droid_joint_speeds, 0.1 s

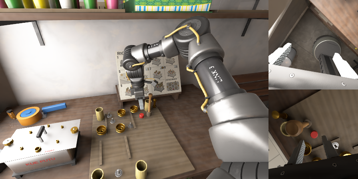R joints 123 31 -140 88 -70 28 82, 553 -394 106, -9 -14 -99, -83 56 0, 44. L joints -9 135 30 126 -72 44 155, 361 396 281, 0 0 -100, 10 -99 0, 110. Torso joints 602. Base. Head -34 32. Camera 124 -51 540, 70 -48 -53, -56 -83 0

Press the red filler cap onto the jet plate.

[-0.16, 0.03, 0.02, -0.01, 0.08, -0.12, 0.04, 0.60, -0.01, 0.01, 0.01, -0.01, 0.01, 0.00, 0.01, 0.00, 0.000, 0.000, 0.000, 0.00, 0.00, 0.00]
